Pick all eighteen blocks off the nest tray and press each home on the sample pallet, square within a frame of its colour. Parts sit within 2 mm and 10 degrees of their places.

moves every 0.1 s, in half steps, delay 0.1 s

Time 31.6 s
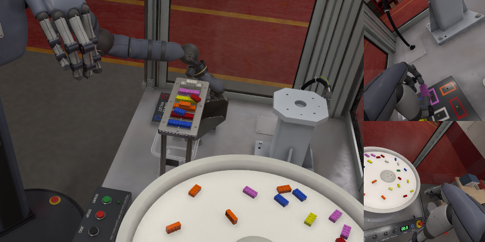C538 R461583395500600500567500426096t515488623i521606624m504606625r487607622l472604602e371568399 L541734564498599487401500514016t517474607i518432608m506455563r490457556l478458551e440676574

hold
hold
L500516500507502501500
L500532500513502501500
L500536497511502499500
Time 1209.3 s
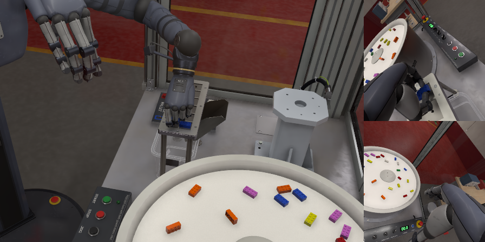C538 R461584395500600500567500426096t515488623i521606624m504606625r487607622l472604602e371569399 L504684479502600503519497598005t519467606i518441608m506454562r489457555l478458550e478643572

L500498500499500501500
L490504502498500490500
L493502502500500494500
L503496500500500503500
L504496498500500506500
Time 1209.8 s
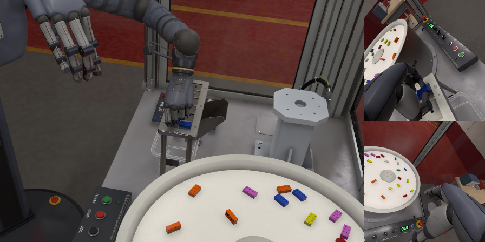C538 R461584395500600500567500426096t515488623i521606624m504606625r487607622l472604602e371569399 L503683479502600503519497598005t519467606i518441608m506454562r489457555l478458550e478643573

hold
hold
hold
hold
hold
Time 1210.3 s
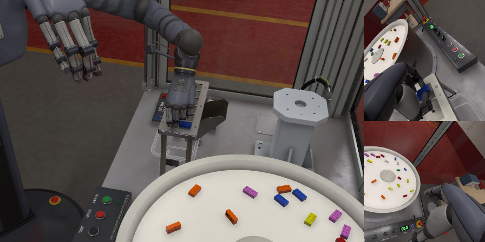C538 R461584395500600500567500426096t515488623i521606624m504606625r487607622l472604602e371569399 L504683479500600503519497598005t519467606i518441608m506454562r489457555l478458550e478643572

L500498500
L500492500t500493496i502508496
L500482500t500494497i502507497
L500474500t500495497i501506497
L499474501
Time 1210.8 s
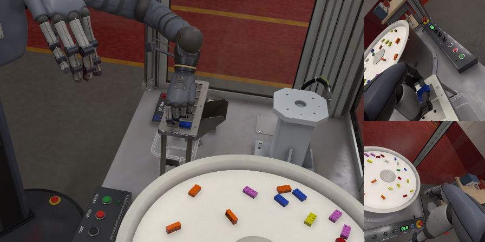C538 R461584395500600500567500426096t515488623i521606624m504606625r487607622l472604602e371569399 L504681479500600503519497598004t518467606i519441608m506454562r489457555l478458550e479642572

L499482501t500496498i500505497
hold
Lm500501500r500500501l500500501
Lt500497498i501504498
L500498503m500501501l501500501
L503492521
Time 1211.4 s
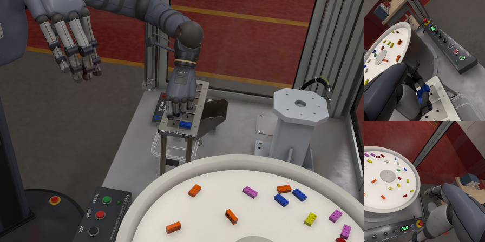C538 R461584395500600500567500426096t515488623i521606624m504606625r487607622l472604602e371569399 L504678479500600503519497598004t518467606i518440608m506455563r489457556l477458551e479641572

L507486544501502499500r500501500
L508480566503502500500
L510478579e487408566
L507482573501502501500m500500501r500500501e486394560
L503486554501504501500e486438536
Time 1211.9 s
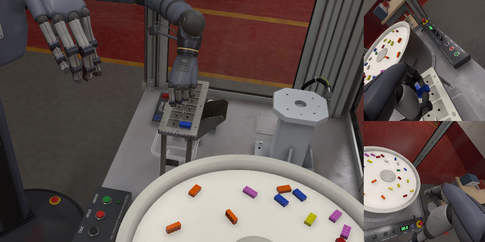C538 R461584395500600500567500426096t515488623i521606624m504606625r487607622l472604602e371569399 L506674492501600504519496598004t518467606i518440608m506456563r490458556l478458551e477628583

L501492541
L502494540
L504494541504500501500t500496498i501505497m500500499r500500499
L503492556504502501500t500495498i501506497
L502494582503504500500t500496498
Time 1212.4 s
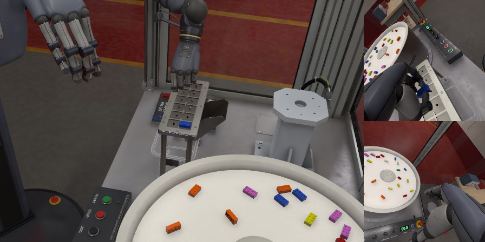C538 R461584394500600500567500426096t515488623i521606624m504606625r487607622l472604602e371569399 L507671504500600505521495598004t518467606i518440608m506455564r490457557l478458551e471627590

L498500601503502500500t500497499i501504498
L496506606504502501500t500496498i501505498
L493516604503502500500t500495498i501506497
L491528600t500494497i501507496r500499499
L487542593501502499500t500493497i501508496e436532520
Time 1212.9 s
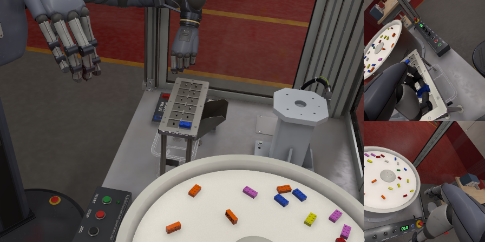C538 R461584395500600500567500426096t515488623i521606624m504606625r487607622l472604602e371569399 L507672529501600506523494597004t518467606i519440608m506456563r490457557l478458551e456642596

L482554586501500496500t500492496m500499499e433528521
L479566578498500496500
L477578568497498495500t501494497i501507496
L477586555497498495500i501507497
L477592544495498493500t500497498i500504498
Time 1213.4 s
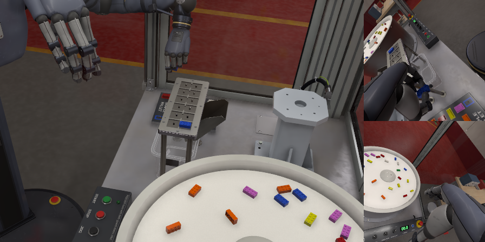C538 R461584395500600500567500426096t515488623i521606624m504606625r487607622l472604602e371569399 L502687551504600504522495597004t518467606i518440608m506455562r490457556l478458551e438652601

L476596532494498495500m500501501
L477600525494498495500i501504498r500501501
L478600518494498495500
L479602511495496493500
L482596505495496493500t500496498i501505497
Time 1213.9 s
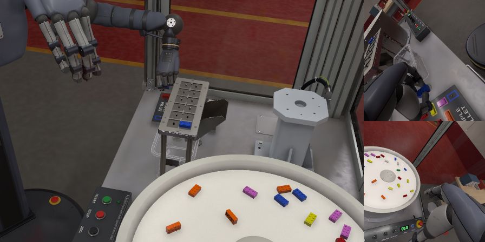C538 R461584395500600500567500426096t515488623i521606624m504606625r487607622l472604602e371569399 L496713560509600498520500598004t518467606i518440608m506456563r490457557l478458551e424660598

L487584502496498496500t500495498i501506497r500499499
L492566500497500497500t500494497i501507496
L496550499i501508496m500499499
L500530500i501507497
L500512500t500497498i501504498
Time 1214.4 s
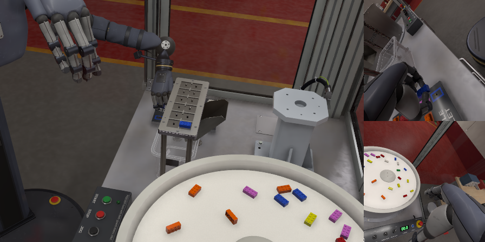C538 R461584395500600500567500426096t515488623i521606624m504606625r487607622l472604602e371569399 L494734561512599495519502598004t518467606i518440608m506455563r490457556l478458551e421667592

Lt500497499m500500501
Lr500501500
Lm500501501
Ll500500501
L500502500
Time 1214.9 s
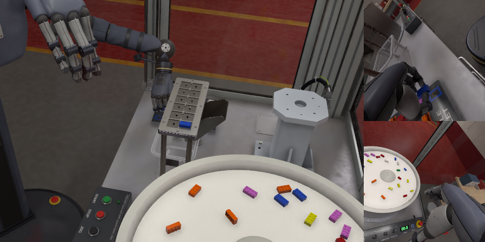C538 R461584395500600500567500426096t515488623i521606624m504606625r487607622l472604602e371569399 L494736561513599495519502598004t518467606i518440608m506455564r490458557l478458551e421668591

L500516500499496499500
L500532500500492497500
L499536501
L499532501
L500522500
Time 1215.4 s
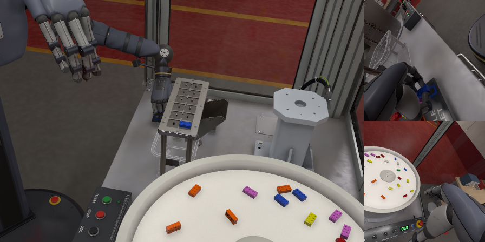C538 R461584395500600500567500426096t515488623i521606624m504606625r487607622l472604602e371569399 L494742561514599496515502599004t518467606i518440608m506456564r490458557l478458552e421670589

L500514500
L500510500
L499508499
L500508500
L499508501
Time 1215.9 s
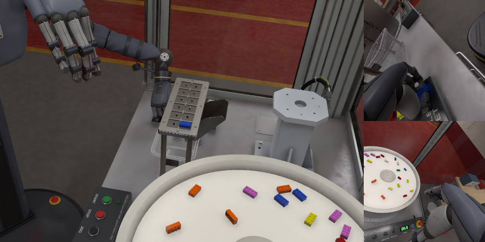C538 R460584395500600500567500426096t515488623i521606624m504606625r487607622l472604602e371569399 L494745560514599496515502599004t518467606i518440608m506456564r490458557l478458552e421671588

L501508501t501497498
L501508501t501496498i501505498l501500500
Lt501495498i501506498r500499500l501500499
Lr500499499l500500499
Lt501494498i501507498m500499499
Lt501493497i501508497
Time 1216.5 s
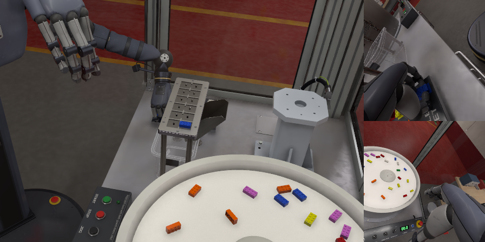C538 R460584395500600500567500426096t515488623i521606624m504606625r487607622l472604602e371569399 L494746560514599496515502599003t519467606i519441607m506455564r490457556l478458551e422671587

Lt500495498i500506498
Lt500498499i500502499m500501500
L500500500t500501500i500499500m500501501
Lt500503500i500498500
L500498500t500504501i500497500
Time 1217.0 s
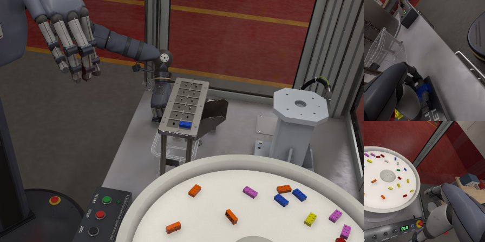C538 R460584395500600500567500426096t515488623i521606624m504606625r487607622l472604602e371569399 L494746561514599496515502599005t519467606i518439607m506456563r490457556l478458551e422671588

L500496500t500504501
L500494500t500502500i500498500
L500488500i500498500m500501503r500501502l500500501
L500482500t499500500m500500506r500502506l501502505
L506480500501500501500m500501507r500501504l501501503
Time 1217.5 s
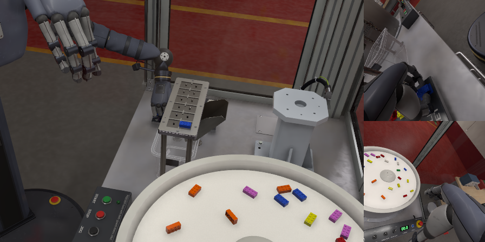C538 R461584395500600500567500426096t515488623i521606624m504606625r487607622l472604602e371569399 L494744561514599496515502599010t519471606i518436607m506456566r490458557l478458552e421671588

L511482499503500500500i499499501m500500506r500503504l501502505
L510488498503500500500m500500504r500502504l500501504
Lm500500503l500501504
hold
Lr500500502
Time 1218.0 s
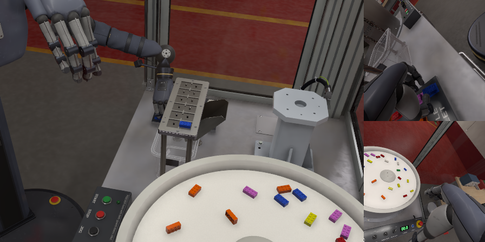C538 R461584395500600500567500426096t515488623i521606624m504606625r487607622l472604602e371569399 L495741560514599498515500599010t518471606i517435608m506457574r490461564l478461559e422670589

Lt500496500i501505500r500499502
Lt500495500
Li501505500
L499502501i500505500
Li500505500
L500504500t499498500
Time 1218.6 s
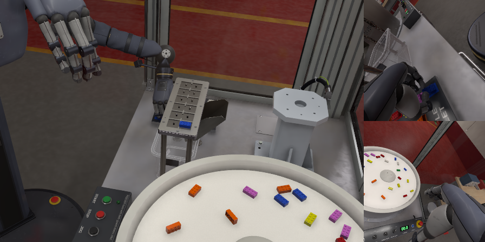C538 R461584395500600500567500426096t515488623i521606624m504606625r487607622l472604602e371569399 L495741561514599497515500599002t518466606i518441608m506457574r490460566l478461559e422670589

L500506500t499497500
L500508500t500497500
L500510500t500500499i500502499
L500510500t501495496i501507496m500500498r500500498l501500498
L499512501t502489493i503512493m500500497r500500497
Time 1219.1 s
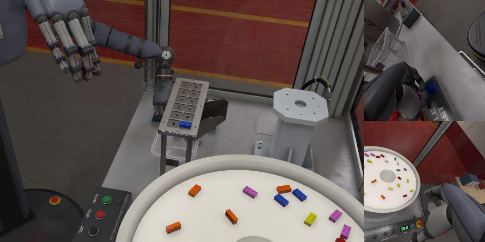C538 R460584395500600500567500426096t515488623i521606624m504606625r487607622l472604602e371569399 L495743560514599497515501599000t517464606i519445607m506457574r490460566l478461559e423670589

L499512501t502487493i503513493m500500497l501499497
L497512500t502489495i502510495m500500497r500500497
L497514500t501490495i502509496m500500497r500500497l500500498
L497516500t501491496i502507497m500500497r500500497l500500498
Lt501493497i501506498m500500497r500500497l500500498
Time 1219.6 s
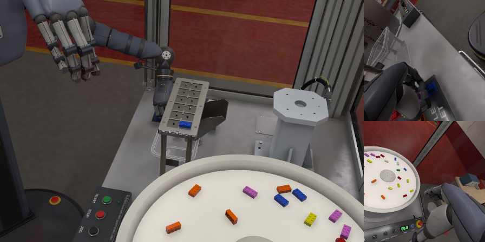C538 R460584395500600500567500426096t515488623i521606624m504606625r487607622l472604602e371569399 L496743560514599497515501599000t518463604i520448605m506457569r490460561l479460555e423670588

Lt501494498i501505499m500500497r500500497l500499498
Lt500494498m500500497l500499498
Lt500495498i500504499m500500497r499499498l500499498
Lt500496499i500503500r500499499
L496510502t500499500i500501500m500500501r500500501l500500501
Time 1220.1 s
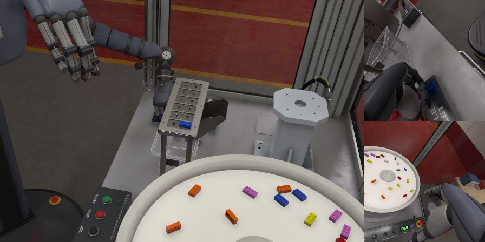C538 R460584394500600500567500426096t515488623i521606624m504606625r487607622l472604602e371569399 L496743560514599497515501599000t518463604i520449605m507457564r490459558l478459552e423670588

L496504502t500501500i500499500
L497496500t500502500i500498500m500500502
L497490500t500504502i500496500
L499486501501500499500t500505501i499493501m500500502r500500501l500501501
L499490501t500503501i499493502m500500505r500500503l501502503
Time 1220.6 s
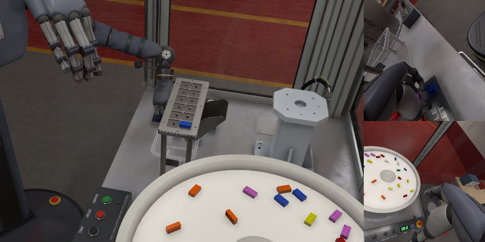C538 R461584395500600500567500426096t515488623i521606624m504606625r487607622l472604602e371569399 L495742560514599498515500599000t518466605i520446605m507457566r490460559l478459553e422670589

Li499494502m500500506r500500504l501501504
L501498499m500500505r500500504l500500504
Li499498501m500500503r500500503
Lt500501501m500500502l500500502
Lt500497501i500503501r500500502
L499502501t500496500i501505500
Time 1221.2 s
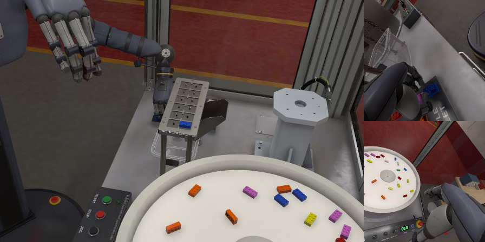C538 R461584395500600500567500426096t515488623i521606624m504606625r487607622l472604602e371569399 L495741561514599498515500599005t518468606i518438608m507457573r490460565l478461559e422670589

L499504501499500501500t500496500i501505500
L500506500i500503500
L500508500t500498500i500502500
L500508500
L500508500t500501499i501503499
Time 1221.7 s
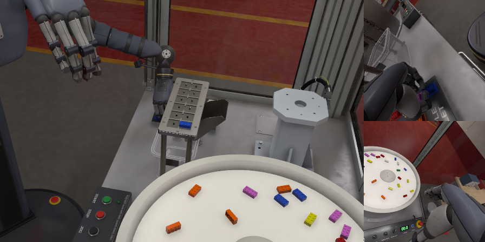C538 R461584395500600500567500426096t515488623i521606624m504606625r487607622l472604602e371569399 L495742561514599497515500599000t518463606i518443608m507457574r490460566l479461559e422670589

L500510500t500495496i501508496m500499498r500500498l500500498
L499512501t501489493i502512493m500500497r500500497
L499514501t501488494i502511494m500500497l501500497
L499514501t501489495i502509496m500500497r500500497
L496518502t501490495m500500497r500500497l501499498
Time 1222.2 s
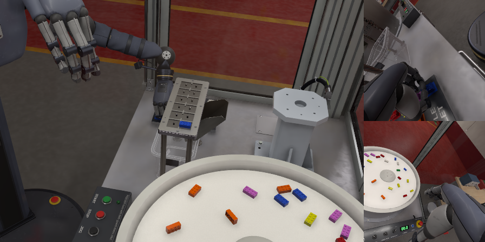C538 R460584395500600500567500426096t515488623i521606624m504606625r487607622l472604602e371569399 L496743561514599497515501599000t518462604i520448605m507457571r491460563l479461557e423670588

Lt501491496i502507497m500500497l500500498
L497520500t500492497i501506498m500500497r499500497l500500498
L496524502t500493497m500500497l500500498
Li498503501m500500497r500499497l500499498
L499524499t501494499m500500497l500499498
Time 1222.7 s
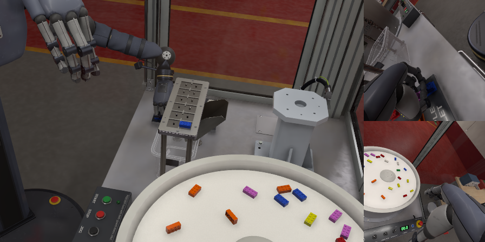C538 R460584395500600500567500426096t515488623i521606624m504606625r487607622l472604602e371569399 L495743561514599497515501599000t517462603i521450603m507456566r490460559l479460554e423670588

Li500503501m500499498r500499498
Lt501494499i500502501r500499499l500499499
Lm500499499l500499499
Lr499499499
Lr499499499
Lt501493499i500503501r499498499
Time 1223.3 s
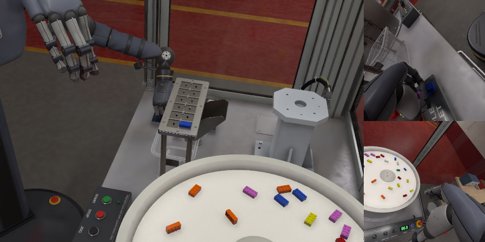C538 R460584395500600500567500426096t515488623i521606624m504606625r487607622l472604602e371569399 L495744561514599497515501599000t517462603i520450603m507455563r490458556l478458551e423670588

L500522500r500499500
L500518500t501496500i500499502m500500502r500500502l500501501
L500510500t500502502i498492504m500501507r500502506l500501503
L501504499t500506504i498488505m499500507r500501506l501502506
L500496497t500507504i497487505m499501508r500501504
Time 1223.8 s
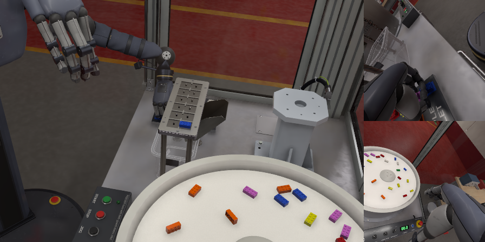C538 R460584395500600500567500426096t515488623i521606624m504606625r487607622l472604602e371569399 L495744561514599497515500599000t518462603i520449603m507456567r490459560l478459553e423670588

L499494499t500507503i498488505r500500502
L497494500t500503501i498492503m500501504r500500502l500500502
Li500498501m500500502r500500502
L500498500t500499500i500502500r500500502l500500502
Li500503499
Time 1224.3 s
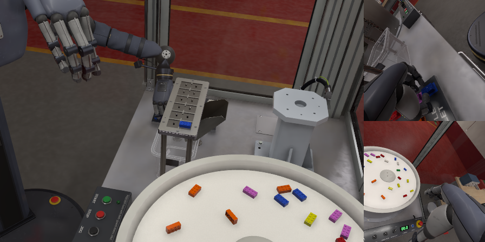C538 R460584395500600500567500426096t515488623i521606624m504606625r487607622l472604602e371569399 L495742561514599498515500599009t517469607i517435609m506457574r490459564l478461558e422670589

Li500502499r500501501
Lt500497500i501505499r500501501
L499496504t500496500i501506500
L500494508
L500498506i500504500
L501506501t500498500
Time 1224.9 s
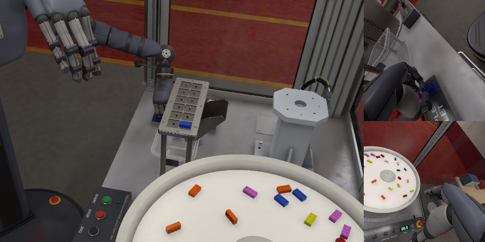C538 R461584395500600500567500426096t515488623i521606624m504606625r487607622l472604602e371569399 L495742562514599498515500599001t518465607i518442608m506457574r490460566l478461559e422669589

L500510500
L500510500t500501499i500501499
L500510500t501497497i501505497m500500499r500500499l501500499
L499512501t501491494i502510495m500500497r500500497l501500498
L499514501t502485491i503515492m500500497l501500497
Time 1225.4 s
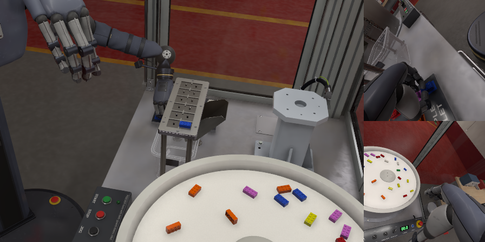C538 R460584395500600500567500426096t515488623i521606624m504606625r487607622l472604602e371569399 L496743561514599497515501599000t518464606i519445606m506457574r490460566l478461559e423670589

L499512501i502511494m500500497r500500497
L497514503t499502503i498494504m500500502r500500502l500500502
L497516503i498493505r500500502l500500502
L499518501i498492506r500500502
L497518500i498492507m500499502r500500502l500500501
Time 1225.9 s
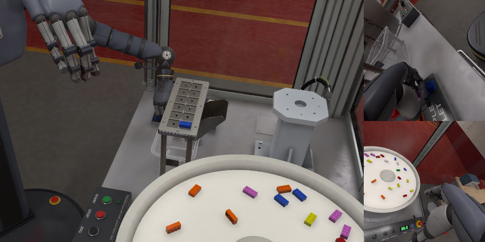C538 R460584394500600500567500426096t515488623i521606624m504606625r487607622l472604602e371569399 L496744562514599497515501599000t518461605i520448604m506457573r490460565l479461558e423670588

L497516500i498491507r500500501
Li497491508
Li497490508
Li497489509
Li497488509
Li497488510
Lt500503500i496484510
L497510500i496483510
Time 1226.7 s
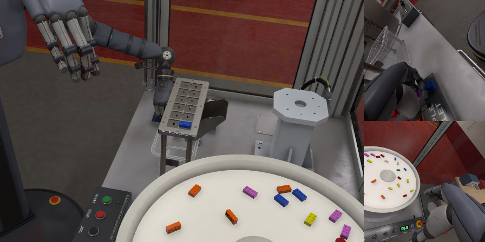C538 R460584395500600500567500426096t515488623i521606624m504606625r487607622l472604602e371569399 L496744562514599497515501599000t517462606i519447605m506456574r490460566l479461559e424670588

L497506500i496482510
L499500499i496483509
L498496496
L500496497
L500494500i501505497
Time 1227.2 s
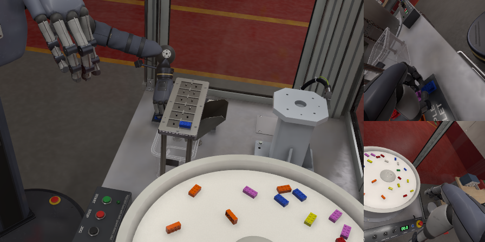C538 R460584395500600500567500426096t515488623i521606624m504606625r487607622l472604602e371569399 L495742562513599497515501599006t517465606i516431614m506456575r490460566l479461559e423670589

Li502512493
Li502511494
L500500500i501506496
hold
Lt500502500i500503499
